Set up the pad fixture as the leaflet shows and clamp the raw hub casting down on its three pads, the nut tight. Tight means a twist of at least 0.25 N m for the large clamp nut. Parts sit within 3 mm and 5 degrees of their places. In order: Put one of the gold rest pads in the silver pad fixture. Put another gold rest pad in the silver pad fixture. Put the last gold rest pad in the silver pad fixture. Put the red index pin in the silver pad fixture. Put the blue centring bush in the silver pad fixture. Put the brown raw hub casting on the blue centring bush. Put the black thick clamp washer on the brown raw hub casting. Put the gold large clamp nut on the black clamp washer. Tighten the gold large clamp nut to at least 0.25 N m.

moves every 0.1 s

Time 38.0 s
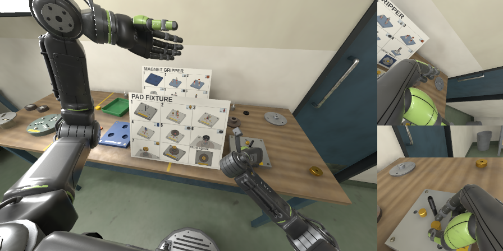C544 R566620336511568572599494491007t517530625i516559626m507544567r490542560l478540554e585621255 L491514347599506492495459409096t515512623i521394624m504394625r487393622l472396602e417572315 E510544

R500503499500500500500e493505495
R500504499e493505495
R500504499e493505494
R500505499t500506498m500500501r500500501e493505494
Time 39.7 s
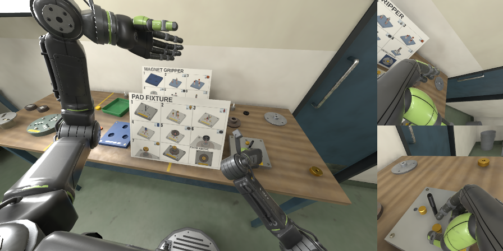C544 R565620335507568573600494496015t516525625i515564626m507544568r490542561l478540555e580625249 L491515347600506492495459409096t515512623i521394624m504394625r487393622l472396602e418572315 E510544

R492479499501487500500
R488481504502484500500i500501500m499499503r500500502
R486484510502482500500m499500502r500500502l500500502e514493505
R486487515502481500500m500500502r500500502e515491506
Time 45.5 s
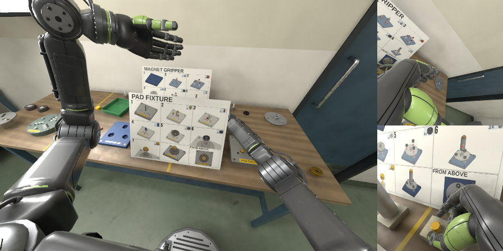C544 R507625389425567501497495600016t516525625i515569626m507543574r490540566l478539560e568591292 L491514346600506492495459409096t515512623i521394624m504394625r487393622l472396602e418572315 E510544

Re507489504
Rt496500499e506488504
R500501498e505488504
Re504488504
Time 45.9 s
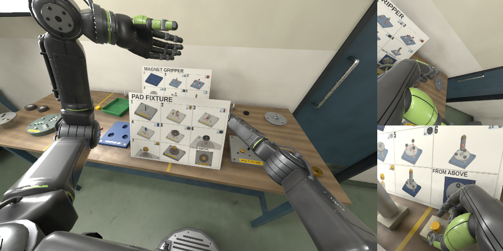C544 R507625389425566501497495600016t516525624i515569626m507543574r490540566l478539560e571586294 L491514346600506492495459409096t515512623i521394624m504394625r487393622l472396602e417572315 E510544

R501502497t495499500e504488504
Re503488504
hold
hold
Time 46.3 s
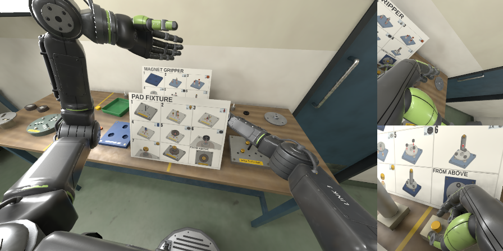C544 R507625389425566501497494600015t516526624i515569626m507543574r490540566l478539560e573581296 L491514346600506492495459409096t515512623i521394624m504394625r487393622l472396602e417572315 E510544

hold
Rt498502501i500493500
R501501498
Rt499503500i501493499
Rt499505500i501493500
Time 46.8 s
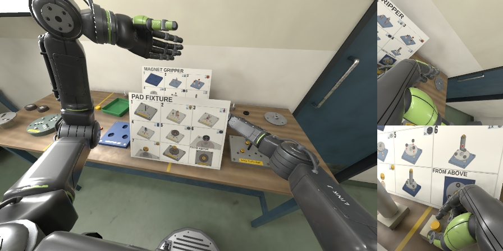C544 R507625389425566501497495600011t517527625i515563626m507543574r490540566l478539560e573581296 L491514346600506492495459409096t515512623i521394624m504394625r487393622l472396602e417572315 E510544

Rt498506500i500494500
Ri500495500
Rt497502499i500497499
Rt498507497i501493497m500500499r500501499l501500498
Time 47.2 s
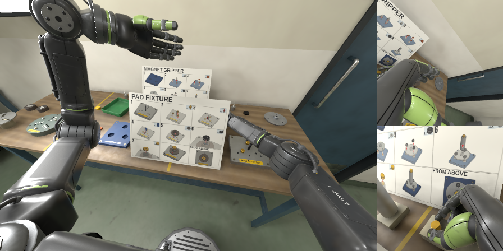C544 R507625389425566501497494600007t518529625i516559626m507543574r490540566l478539560e573581296 L491514346600506492495459409096t515512623i521394624m504394625r487393622l472396602e417572315 E510544

Rt498511496i502489496m500500497r500500497
R501499498l501500497
R501497498m500500497r500500497
R501495499t498508498i501492497m500500497r500500497l501500497
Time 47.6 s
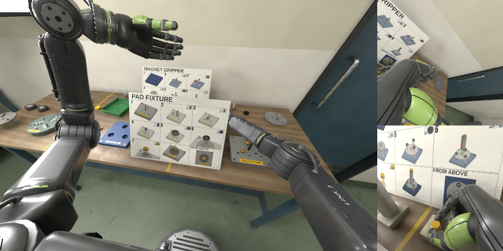C544 R507625389425567501497495600006t517530624i516558625m507543571r490540564l479539557e574581296 L491514346600506492495459409096t515512623i521394624m504394625r487393622l472396602e418572315 E510544

R501493498500500500500t499505499i501494498m500500497r500500497
R501488498t500504499i501496499m500500497r500500497l500500498e502491503
R502484498t500505499r500501498l500501499
R506484499500501500500
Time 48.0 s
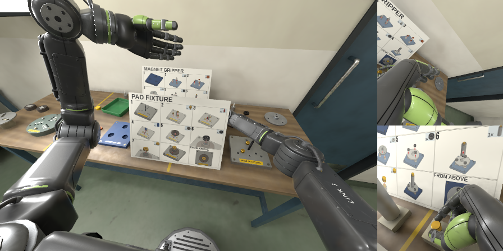C544 R507622389426567501497495600007t516529624i516558626m507544568r490540560l479539555e576577296 L491514346600506492495459409096t515512623i521394624m504394625r487393622l472396602e417572314 E510544

R512486498500501500500t501505499r499502500l500501500
R524486499500502500500
R535487498500503500500
R544487496500505500500
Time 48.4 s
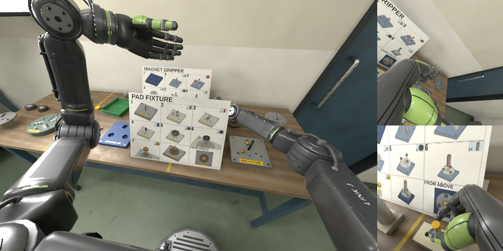C544 R517615389426567504500495600006t516530624i516559626m507543567r490542560l479540554e584574294 L491515346600506492495459409096t515512623i521394624m504394625r487393622l472396602e418572314 E510544

R549488493500506500500e534490487
R550491490500506500500e535490483
R550493486500507500500e536490479
R549496482500509500500e536487477
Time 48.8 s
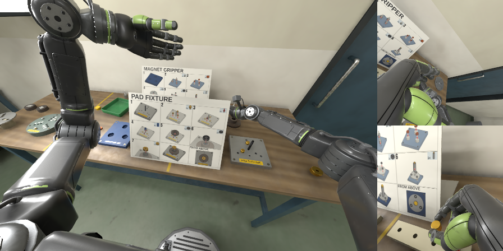C544 R538612386427567511511495599006t516530624i516559626m507543567r490542560l479540554e600569287 L491514346599506492495459409096t515512623i521394624m504394625r487393622l472396602e417572314 E510544

R547496479500510500500
R541499477500510500500
R535500476500510500500t502505499i500495498m500500501
R527501477499508501500e518476483
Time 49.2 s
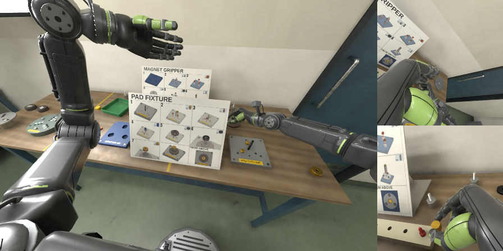C544 R557612377429567523526494596006t516530624i516558626m507543567r490542560l479540554e613558276 L491514346599506492495459409096t515512623i521394624m504394625r487393622l472396602e417572315 E510544

R519500481499507501500e516502479
R515500484499506500500e516519478
R515501485500506500500t500505499e513519480
R514500485500506500500e511515481
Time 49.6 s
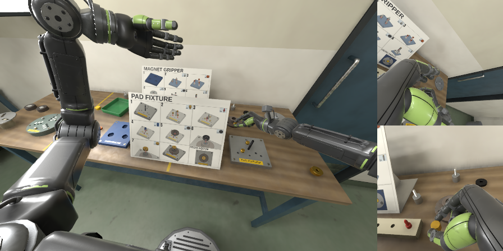C544 R566612370432567530536495593006t518529624i516558625m507544568r490542560l479540554e620562267 L491514347599506492495458409096t515512623i521394624m504394625r487393622l472396602e417572315 E510544

R516499483500507500500
R523504473500510500500
R530505464500514500500
R531506458500516500500t500506499
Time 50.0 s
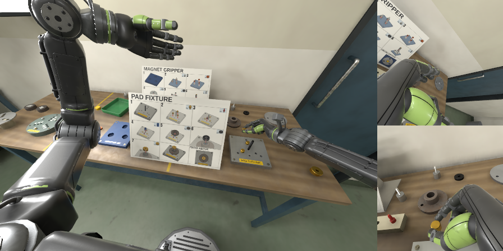C544 R576614360437567540550495586007t517529624i516558625m507544568r490542560l479540554e627569252 L491514346599506492495459409096t515512623i521394624m504394625r487393622l472396602e417572315 E510544

R525506456500516500500t501507499i501494499m500500499
R516508456500515501500t501508498i501493498r500500499l500500499
R507508459500514501500i501492498m500501498r500500498
R499508465500512500500t500509497i501490497m500500497r500501498l500501498e503499481
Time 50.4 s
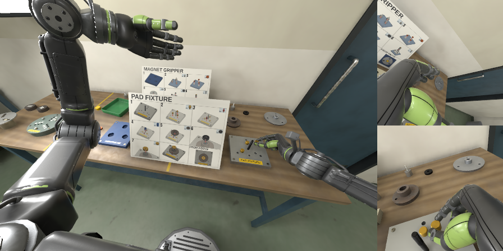C544 R585617342448567554569495572006t518530624i516558626m507544567r490542559l478540554e631572234 L491514347599506492495459409096t515512623i521394624m504394625r487393622l472396602e417572315 E510544

R494507473500509500500t500510497m500500497r500501498
R493505483500506500500m500501497r500501498l500501498
R494502491500504500500t500509498r500501498
Rt500506499i501494498
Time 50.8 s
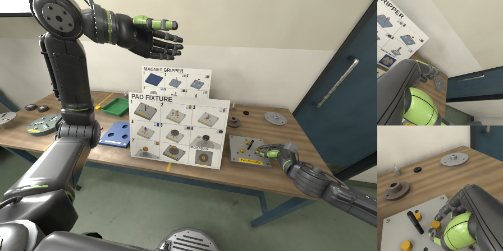C544 R583619334455566559576494564006t517530624i516558626m507545563r490543557l478542552e631572231 L491514347599506492495459409096t515512623i521394624m504394625r487393622l472396602e417572315 E510544

Rt500504499i501495498m500499501r500500501l501499501
Rm500499503r500499502l501499502
Rr500499503
R499499499500501500500i500496499m499500503l501500502
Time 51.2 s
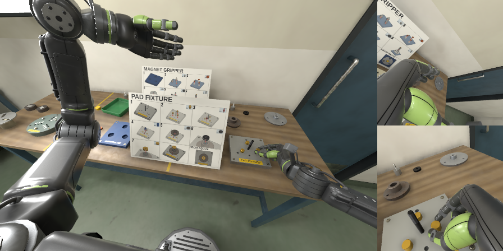C544 R583620334455567559576495564007t517529624i516558625m507544566r490542558l478541553e631572231 L491514347599506492495459409096t515512623i521394624m504394625r487393622l472396602e417572315 E510544

hold
hold
R499500500
R500501500499500500500
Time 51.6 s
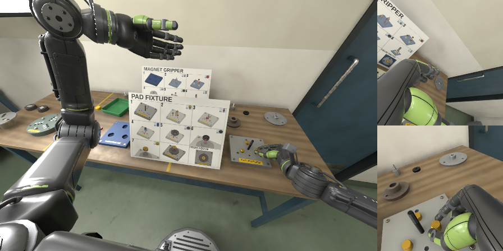C544 R583620334455567560577495564007t517530624i516559626m506544567r490542560l479541554e631573232 L491514347599506492495459409096t515512623i521394624m504394625r487393622l472396602e417572315 E510544

R500501500
R499501499
R499503499
R499504499
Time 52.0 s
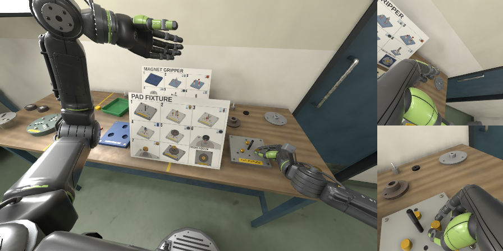C544 R583621334455567559577495564007t517530624i516559626m506544567r490542560l479541554e631573232 L491514347599506492495459409096t515512623i521394624m504394625r487393622l472396602e417572315 E510544

R499505499
R499506499
R499506499
R499504499
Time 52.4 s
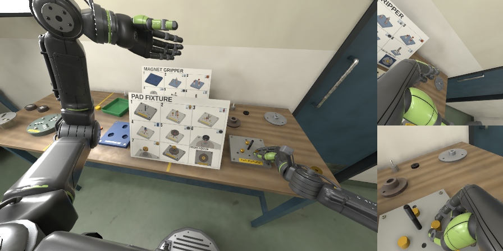C544 R583624334455567559577495564007t517530624i516559626m506544567r490542560l479541554e630575232 L491514347599506492495459409096t515512623i521394624m504394625r487393622l472396602e417572315 E510544

hold
Ri501494498r500499501
hold
Rt500504499i500495499
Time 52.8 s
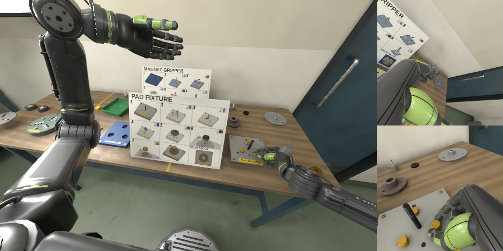C544 R583624334455567559577495564007t517530624i516559626m506544567r490541560l479541554e630575232 L491514347599506492495459409096t515512623i521394624m504394625r487393622l472396602e417572315 E510544

R500499499t500502500i500498500
R500498499t500499500i500501500r500501499
R499496499t500498500i500503500
R499495499t500497500i500503500
R500494501500498500500
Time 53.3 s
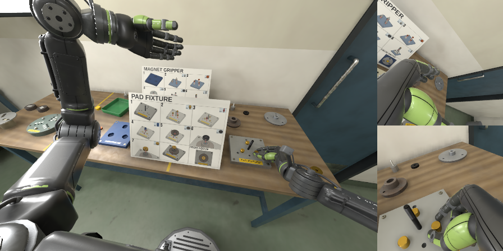C544 R583623334455567559577495564011t517527624i516561626m506544567r490542560l479541554e630574232 L491514347599506492495459409096t515512623i521394624m504394625r487393622l472396602e417572315 E510544

R501495502500495500500t499500500i499504500m500500501r500499501l500500501
R504494507500492500500t499502500m500500502r500500502l500499502
R506493513500489500500t498502500m500500502r500500502l500498503
R506492521500486500500m500500502r500500502l500498503
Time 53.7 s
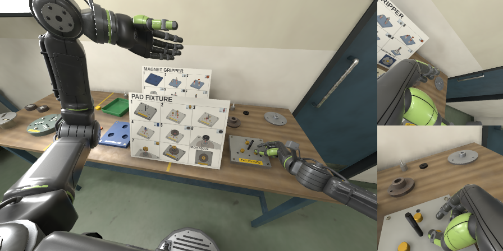C544 R584621339447567552567496574011t516528625i515564626m506544569r490542562l479539557e631572232 L491514347599506492495459409096t515512623i521394624m504394625r487393622l472396602e417572315 E510544

R504491528499484500500m500500502r500500502
R496491531499483501500m500500502r500500502l500500502
R488493531500482500500m500500502r500500502
R486495525500486500500m500500502e494481534
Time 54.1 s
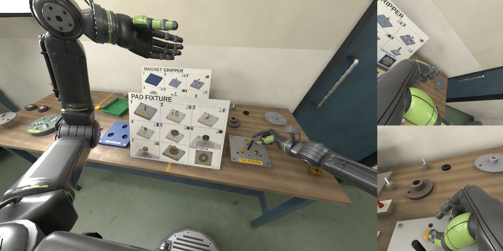C544 R582619351435567536546497589011t515529625i515565626m506544572r490541564l478539559e630568243 L491514347599506492496459409096t515512623i521394624m504394625r487393622l472396602e417572315 E510544

R488496517500491500500m500500502r500499501e494481528
R489498511500493499500r500499501e494485522
R489499509500493499500m500500501e493487521
R489498509499494500500m500499501e492484523
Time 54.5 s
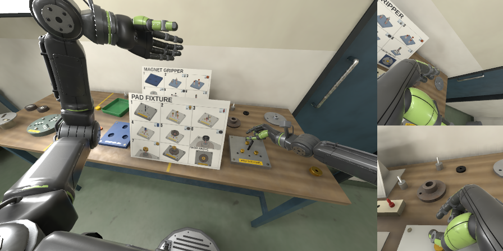C544 R577619357432567528536497593011t515529625i515565626m506544573r490540565l478539559e627561254 L491515346599506492495459409096t515512623i521394624m504394625r487393622l472396602e417572315 E510544

R490498512499494500500r500500501
R486498515500493499500m500500501
R482499516500491499500
R481498516500490500500
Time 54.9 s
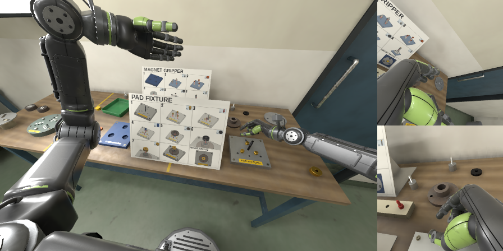C544 R571618364429568519524498597011t515529625i515565626m506544574r490540566l478539559e623564261 L491515347599506492496459409096t515512623i521394624m504394625r487393622l472396602e417572314 E510544

R477498520500489500500
R470497528500486500500
R467496532500484500500
R469495531500484499500
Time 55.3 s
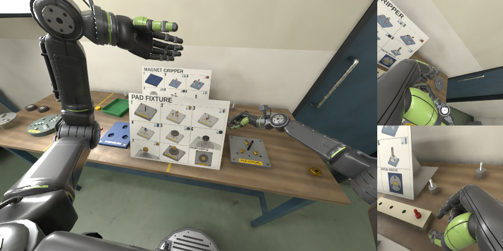C544 R558618375426568502502499600011t515529625i515565626m506544575r490540566l478539559e611574274 L491515347599506492496459409096t515512623i521394624m504394625r487393622l472396602e417572314 E510544

R475495526500486499500
R483495519500488499500
R490496511500491499500
R495497505500494499500
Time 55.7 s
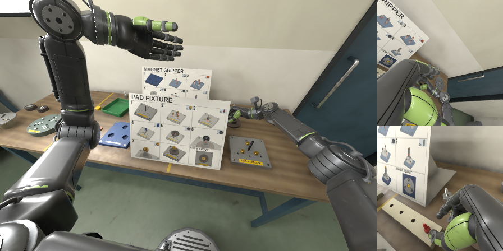C544 R551616382428568489485500599011t515529625i515565626m506544575r490540566l478539559e595576288 L491515346600506492495459409096t515512623i521394624m504394625r487393622l472396602e417572314 E510544

R499499501500496500500
hold
hold
R499499498
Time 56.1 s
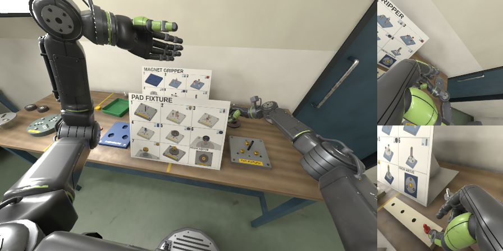C544 R551616383428568487483500598011t515529625i515565626m506544575r490540566l478539559e591575290 L491515346599506492495459409096t515512623i521394624m504394625r487393622l472396602e417572314 E510544

R492505497
R484511496
R482512496
R485510496e497503501
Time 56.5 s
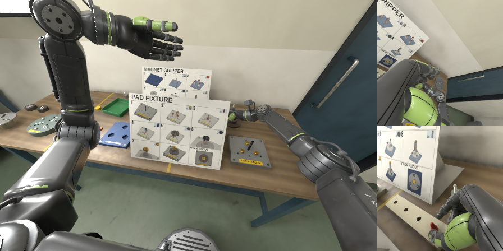C544 R545621382428568487483500598011t515529625i515565626m506544575r490540566l478539559e590578290 L491515346600506492495459409096t515512623i521394624m504394625r487393622l472396602e417572314 E510544

R491506497e498501500
R499502498
R501500498
hold
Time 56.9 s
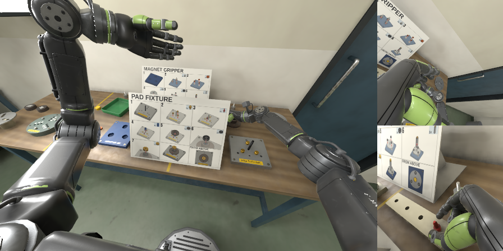C544 R544622382428568487483500599011t515529625i515565626m506544575r490540566l478539559e590578290 L491514346599506492495459409096t515512623i521394624m504394625r487393622l472396602e417572314 E510544

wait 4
R499499498
hold
hold
hold
R500498498t500505500i501493500
hold
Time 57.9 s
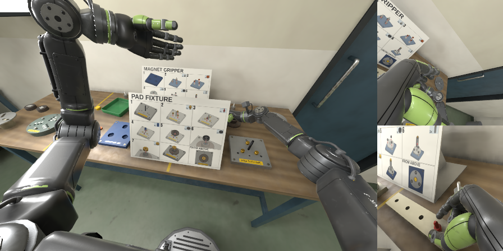C544 R544622382428568487483500599009t515529625i515564626m506544575r490540566l478539559e590578290 L491514346599506492495459409096t515512623i521394624m504394625r487393622l472396602e417572314 E510544

Rt500505500i501493500
Rt500505500i501493500
Rt500505500i501493500
Rt500505500i501493499
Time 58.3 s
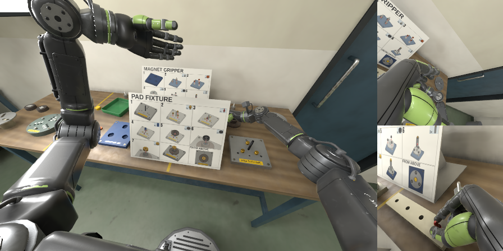C544 R544622382428568487483500599000t515535625i516556627m506544575r490540566l478539559e590578290 L491514346599506492495459409096t515512623i521394624m504394625r487393622l472396602e417572314 E510544

Rt500502499
Rt500507497i501492497m500500498r500500498l501500499
Rt501510496i502490496m500500497r500500497l501501497
Ri501491497m500500497
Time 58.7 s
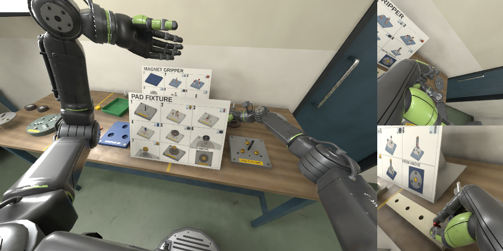C544 R544622382428568487483500599000t515534625i517552626m506544573r490540565l479539558e590578290 L491514346599506492495459409096t515512623i521394624m504394625r487393622l472396602e417572314 E510544

R500498498i501494498m500500497r500500497l501500497
R500495498m500500497r500500497l500500498
R500491498m500500497l500500498
R500486498m500500497r500500497l500500498
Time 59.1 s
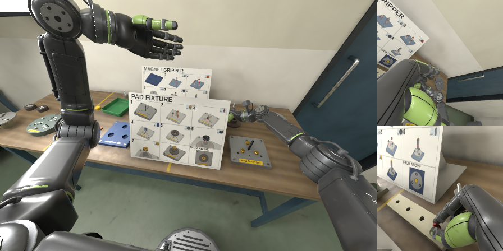C544 R544620382428568487483500599000t515534625i517551625m506544569r490540561l479540555e591577290 L491514346599506492495459409096t515512623i521394624m504394625r487393622l472396602e417572314 E510544

R501486498500501500500
R501488496500503500500t502511497m500500497r500500497l500501498
R504488491500506500500
R507486482500509500500t503511497m500500497r499501498l500501498
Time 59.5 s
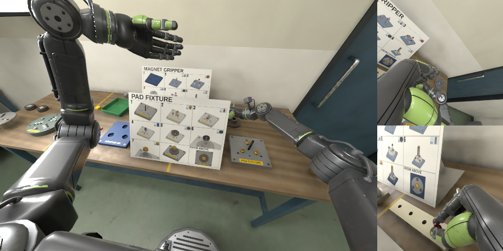C544 R544615380427568491488500599000t514534625i517551625m506544566r491540558l479540553e597574287 L491514346600506492495459409096t515512623i521394624m504394625r487393622l472396602e417572314 E510544

R512484472500512500500
R516484462500514500500e545470466
R516485460500514500500i500495498m500501498r500501499l500501499
R512490465500511501500
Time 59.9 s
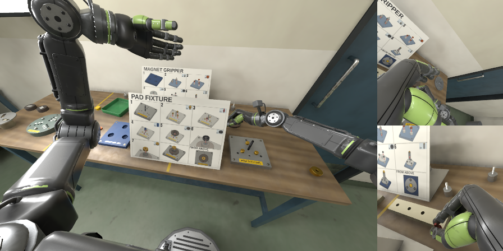C544 R551609368428569506508499600000t515534625i517551625m506544564r490541557l478541551e615562273 L491514346599506492495459409096t515512623i521394624m504394625r487393622l472396602e417572315 E510544

R508494472499508501500
R508495475499507500500r500502499
R508495475499507500500e512483481
R508496472499508501500t503509498i500498499m500500501r500501500l500500501e516506474
